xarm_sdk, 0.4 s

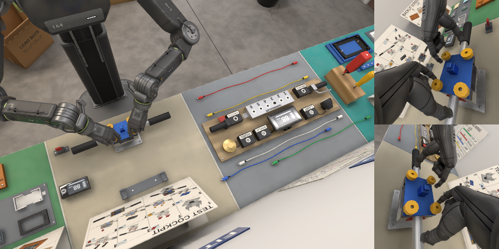R 490 -52 129, -1 0 -100, 60 80 -1, 45, tips 13 0 104, 13 79 105, 5 37 62, -8 34 56, -18 33 50. L 489 56 129, -2 -2 -100, -71 71 0, 45, tips 13 0 104, 13 -79 105, 6 -36 62, -8 -35 53, -18 -33 48. Base. Camera 869 12 1015, -32 25 -92, 43 90 9
right.set_servo_cartesian([490.1, -52.2, 128.9, -179.5, -0.7, 143.3])
right.set_gripper_position(476)
right.move_thumb(12.6, 0.0, 104.3)
right.move_index(13.1, 78.7, 104.9)
right.move_middle(4.8, 36.7, 62.4)
right.move_ring(-7.9, 33.7, 55.5)
right.move_little(-18.3, 32.5, 49.8)
left.set_servo_cartesian([488.7, 56.4, 128.6, -179.8, -1.4, -135.0])
left.set_gripper_position(470)
left.move_thumb(12.5, -0.4, 104.4)
left.move_index(12.5, -78.7, 105.1)
left.move_middle(5.7, -36.3, 62.0)
left.move_ring(-8.1, -35.3, 52.8)
left.move_little(-18.4, -33.4, 48.2)
base.move(0.0, 0.0, 0.0)

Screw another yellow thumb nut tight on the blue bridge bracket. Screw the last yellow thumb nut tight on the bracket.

right.set_servo_cartesian([479.3, -81.8, 129.3, -179.3, 0.0, 144.6])
right.set_gripper_position(474)
right.move_thumb(12.8, 0.2, 104.3)
right.move_index(12.1, 78.2, 105.4)
right.move_middle(5.2, 36.8, 61.8)
right.move_ring(-7.9, 33.6, 55.7)
right.move_little(-18.2, 32.5, 50.1)
left.set_servo_cartesian([461.2, 73.4, 128.2, -180.0, -0.3, -135.9])
left.set_gripper_position(472)
left.move_index(12.5, -78.6, 105.1)
left.move_middle(5.7, -36.4, 61.7)
left.move_ring(-8.1, -34.3, 55.4)
left.move_little(-17.9, -32.9, 49.5)
base.move(-0.1, -0.1, 0.0)
